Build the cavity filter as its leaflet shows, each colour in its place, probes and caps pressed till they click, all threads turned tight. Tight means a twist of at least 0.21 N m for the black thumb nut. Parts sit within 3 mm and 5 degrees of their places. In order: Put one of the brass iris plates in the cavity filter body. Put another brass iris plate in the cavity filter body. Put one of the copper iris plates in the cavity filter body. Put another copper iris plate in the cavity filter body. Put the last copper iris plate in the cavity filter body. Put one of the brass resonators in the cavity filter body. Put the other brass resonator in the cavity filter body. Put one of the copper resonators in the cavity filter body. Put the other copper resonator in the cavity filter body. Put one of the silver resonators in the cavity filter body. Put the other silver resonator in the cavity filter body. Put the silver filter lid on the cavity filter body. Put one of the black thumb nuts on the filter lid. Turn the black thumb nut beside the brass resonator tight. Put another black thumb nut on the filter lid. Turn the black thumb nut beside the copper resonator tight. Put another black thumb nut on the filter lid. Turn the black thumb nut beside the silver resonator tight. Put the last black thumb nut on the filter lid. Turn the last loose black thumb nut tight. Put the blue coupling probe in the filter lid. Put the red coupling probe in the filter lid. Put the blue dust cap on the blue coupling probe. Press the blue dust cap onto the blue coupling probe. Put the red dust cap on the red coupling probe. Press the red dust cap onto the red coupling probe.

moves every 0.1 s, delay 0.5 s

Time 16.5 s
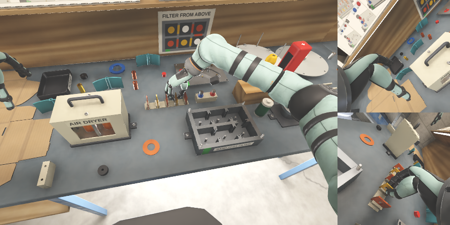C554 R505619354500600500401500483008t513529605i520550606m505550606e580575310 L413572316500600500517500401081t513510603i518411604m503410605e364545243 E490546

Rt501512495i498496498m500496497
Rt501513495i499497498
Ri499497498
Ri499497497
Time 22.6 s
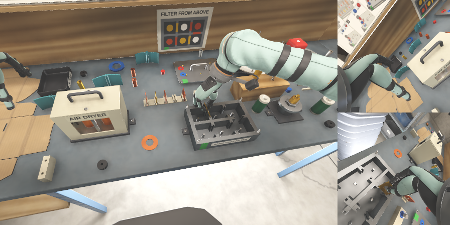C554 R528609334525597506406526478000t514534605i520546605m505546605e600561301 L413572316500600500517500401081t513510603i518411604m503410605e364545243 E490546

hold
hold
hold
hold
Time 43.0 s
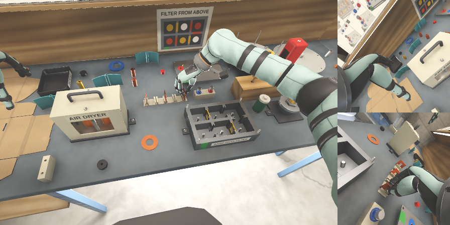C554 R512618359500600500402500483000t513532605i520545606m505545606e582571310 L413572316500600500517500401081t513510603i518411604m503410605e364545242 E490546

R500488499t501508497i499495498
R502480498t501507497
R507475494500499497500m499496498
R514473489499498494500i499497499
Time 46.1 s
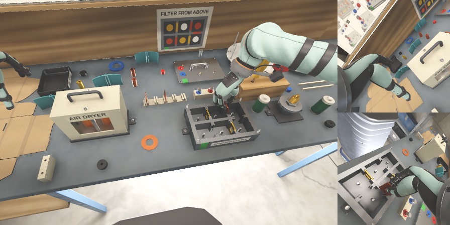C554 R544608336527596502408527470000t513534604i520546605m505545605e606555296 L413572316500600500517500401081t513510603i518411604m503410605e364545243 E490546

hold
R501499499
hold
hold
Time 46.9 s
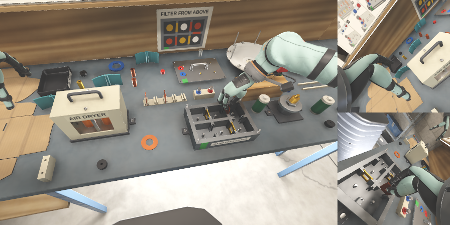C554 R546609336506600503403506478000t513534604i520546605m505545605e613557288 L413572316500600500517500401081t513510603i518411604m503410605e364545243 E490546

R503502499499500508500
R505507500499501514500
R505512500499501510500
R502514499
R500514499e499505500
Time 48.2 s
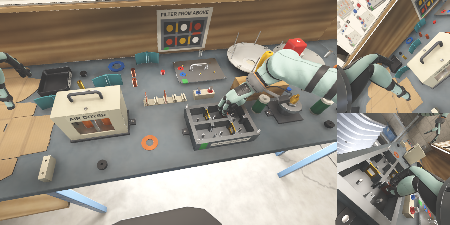C554 R547618336492600501403493478000t513534604i520546605m506545605e615562285 L413572316500600500517500401081t513510603i518411604m503410605e364545243 E490546

Rt500498500i500502500m500502500
Rt500498500i500503500m500503500
Rt500495500i500505500m500506500
hold
Rt500496500
hold
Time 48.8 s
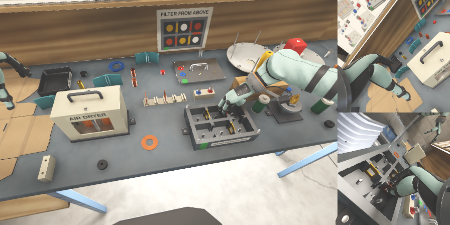C554 R547617336492600502403493478002t513532604i520547605m506546605e615562286 L413572316500600500517500401081t513510603i518411604m503410605e364545243 E490546

R500498499
hold
R500497499
R500492499
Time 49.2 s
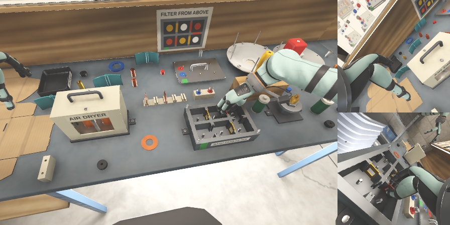C554 R547617336492600501403493478011t513528604i520551605m506552605e615562286 L413572316500600500517500401081t513510603i518411604m503410605e364545243 E490546

R500487499
R500488499
R500491498
hold
R500497499
hold
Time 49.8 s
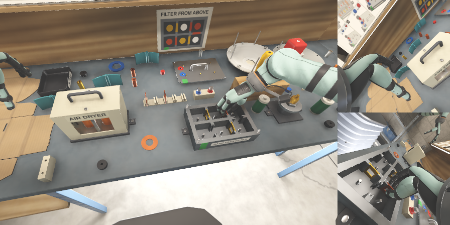C554 R547616336492600501403493478013t513527604i520552605m506553605e615562285 L413572316500600500517500401081t513510603i518411604m503410605e364545243 E490546

hold
R487493503
R473488507500501499500
R461487512500501498500
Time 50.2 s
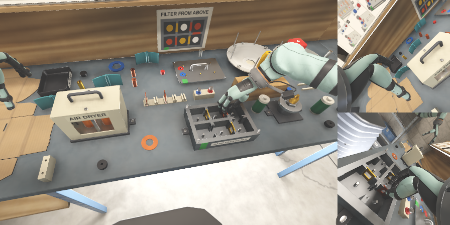C554 R547613336492600502403493478013t513527604i520552605m506553605e615560285 L413572316500600500517500401081t513510603i518411604m503410605e364545243 E490546

R453488516500501498500
R450491519500501498500
R449494519500501498500
R449498518500502498500
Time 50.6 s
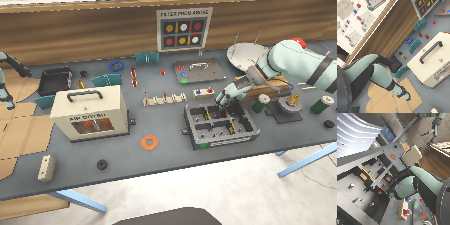C554 R543611338492600501403493478013t513527604i520552605m506553605e614560287 L413572316500600500517500402081t513510603i518411604m503410605e364545243 E490546

R450502517
R453506516501501499500
R458510514501501498500
R471510510
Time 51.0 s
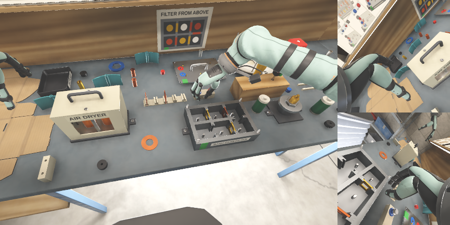C554 R523607345496600500402496480013t513527604i520552605m506553605e601563300 L413572316500600500517500402081t513510603i518411604m503410605e364545243 E490546

R484508506501501500500
R494504502
R500501500
hold
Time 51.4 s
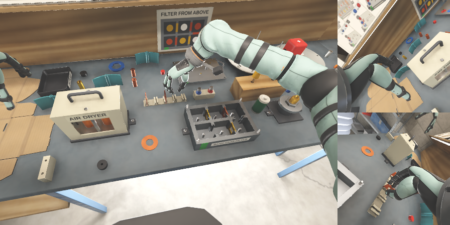C554 R501609353499600500402499481013t513527604i520552605m506553605e582566311 L413572316500600500517500402081t513510603i518411604m503410605e364545243 E490546

R501499499500500500500
hold
hold
hold
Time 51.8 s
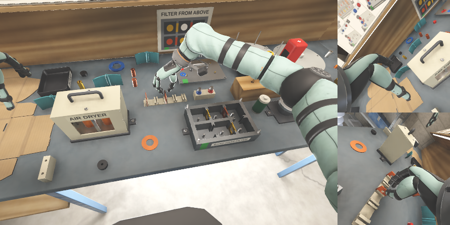C554 R495612356500600500402500482013t513527604i520552605m506553605e572568314 L413572316500600500517500401081t513510603i518411604m503410605e364545242 E490546

R501498499
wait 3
R501505499e498500501
R501511499
R501511499
R500509499
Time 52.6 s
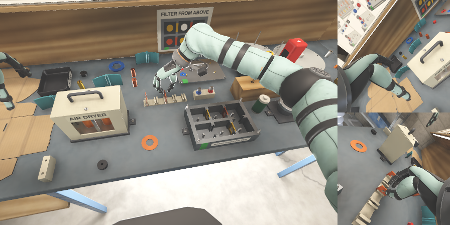C554 R495613356500600500402500482013t513527604i520552605m506553605e572568314 L413572316500600500517500401081t513510603i518411604m503410605e364545242 E490546

hold
hold
Rt500503500i500497500m500497500
Rt500505500i500495500m500495500
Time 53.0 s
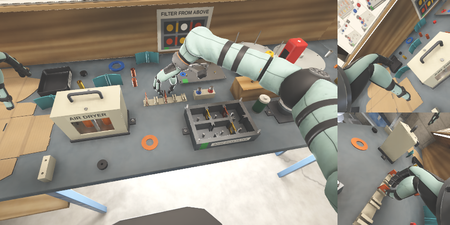C554 R495616356500600500402500482013t513527604i520552605m506553605e572568314 L413572316500600500517500401081t513510603i518411604m503410605e364545242 E490546

R501499499i500495500m500495500
Rt500504500i500495500m500495500
Rt500504500i500495500m500495500
Rt500504500i500494500m500495500
Rt500501500i500497500m500499500
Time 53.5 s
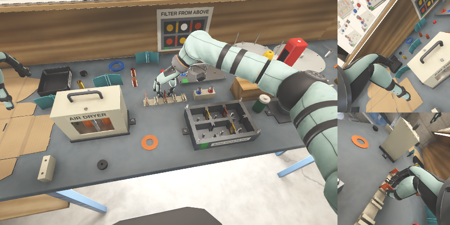C554 R495618356500600500402500482013t513527604i520552605m506552605e571570314 L413572316500600500517500401081t513510603i518411604m503410605e364545242 E490546

Rt500505498i499498498m499498498
Rt501509496i498496497m499497497
Rt501512495m499496497
Ri499496498
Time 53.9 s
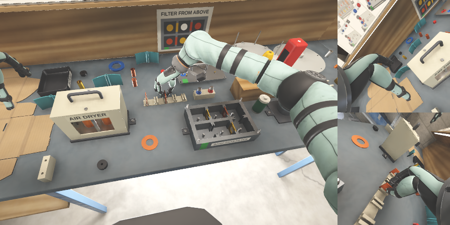C554 R495618356500600500402500482002t513532605i520546606m506546605e571570314 L413572316500600500517500401081t513510603i518411604m503410605e364545242 E490546

R501497498t501509497i499495498
R501489498
R501481499t501507498m500496499
R504476496500499499500
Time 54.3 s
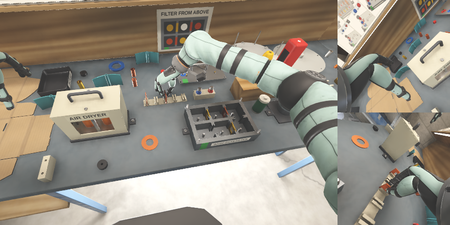C554 R495618356500600500402500482000t513532604i520544605m505545605e571570314 L413572316500600500517500401081t513510603i518411604m503410605e364545242 E490546

R508474491499499497500
R515471482499498495500i499496499
R523470475499498494500
R529475469499498494500
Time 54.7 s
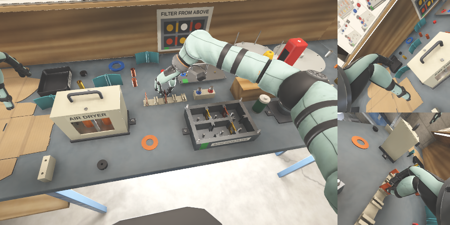C554 R495616356500600500402500482000t513534604i520545605m505545605e572569314 L413572316500600500517500401081t513510603i518411604m503410605e364545242 E490546

R532482465499498494500
R533490463499498493500
R533498463499498493500
R533505463499498493500
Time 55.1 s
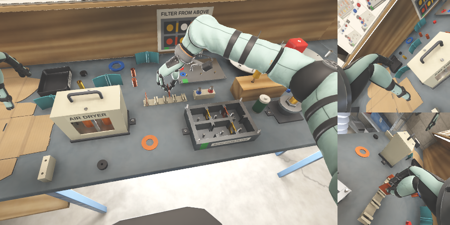C554 R498605351504600500402504480000t513533604i520545605m505545605e577562314 L413572316500600500517500401081t513510603i518411604m503410605e364545242 E490546

R532510464499498493500
R530513469499498493500
R528513474499498494500
R521510481499499496500
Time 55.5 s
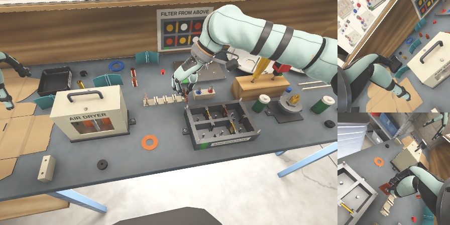C554 R512598337514599500403514478000t513533604i520545605m505545605e591554309 L413572316500600500517500401081t513510603i518411604m503410605e364545242 E490546

R513506489499499497500
R506502495
hold
R500499499
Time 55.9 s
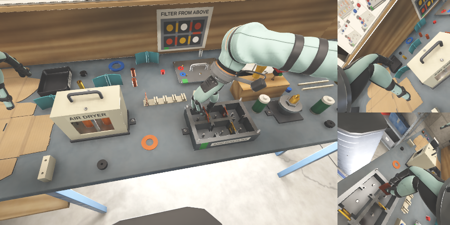C554 R526602322524597501406523475000t513533604i520545605m505545605e603551300 L413572316500600500517500401081t513510603i518411604m503410605e364545243 E490546

hold
hold
hold
hold
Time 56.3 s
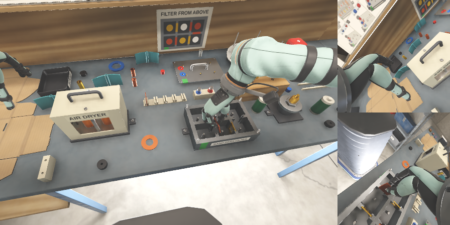C554 R533605317528596500407527474000t513533604i520545605m505545605e607550296 L413572316500600500517500401081t513510603i518411604m503410605e364545243 E490546

hold
R500501499502499500500
R499503499504498500500
R498503499
R497503499501500499500
R497502501
R497501502501500501500
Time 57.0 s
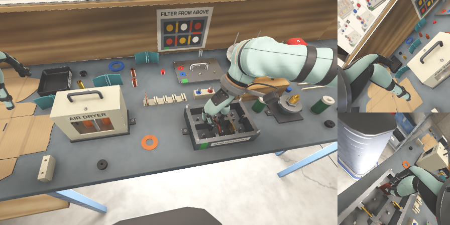C554 R533605317528596500408527474000t513533604i520545605m505545605e607550296 L413572316500600500517500401081t513510603i518411604m503410605e364545243 E490546

R499501501501502504500
R501500499500504506500
R504499499500505510500
R507499499501505513500
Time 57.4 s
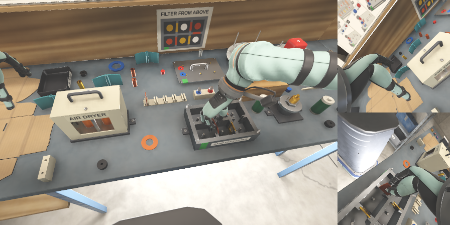C554 R532607317529596504408529473000t513533604i520545605m505545605e606551297 L413572316500600500517500401081t513510603i518411604m503410605e364545243 E490546

R507500498502503512500
R506499498502501509500
R503499499501500505500
hold
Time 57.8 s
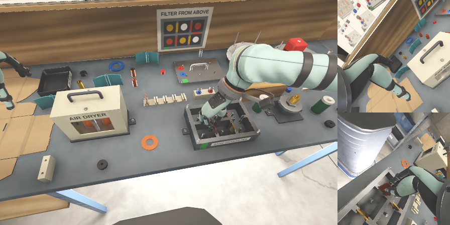C554 R531608318524597503406524476000t513533604i520545606m505545605e608552295 L413572316500600500517500401081t513510603i518411604m503410605e364545243 E490546

R500499499
hold
hold
hold
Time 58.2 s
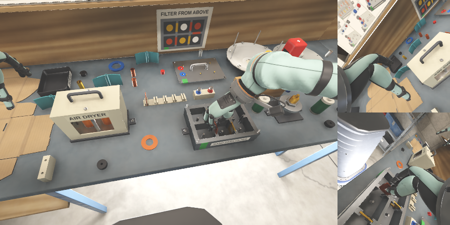C554 R533608318508600505402508481000t513533604i520545606m505545605e614552287 L413572316500600500517500401081t513510603i518411604m503410605e364545243 E490546

Rt500507498i499495498m500497498
hold
hold
R503502499500500508500
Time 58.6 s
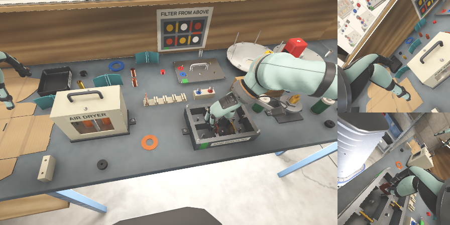C554 R533609318506600505402507481000t513533604i520545606m505545605e615553286 L413572316500600500517500401081t513510603i518411604m503410605e364545243 E490546

R506507499501500514500e510502484
R505512499502501510500
R502514499
R500514499500500501500
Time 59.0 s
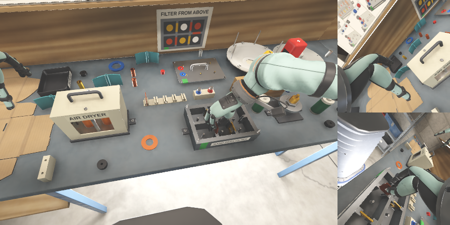C554 R533609318506600505402507481000t513533604i520544605m505545605e615553286 L413572316500600500517500401081t513510603i518411604m503410605e364545243 E490546

R500511500
R500505499
hold
hold
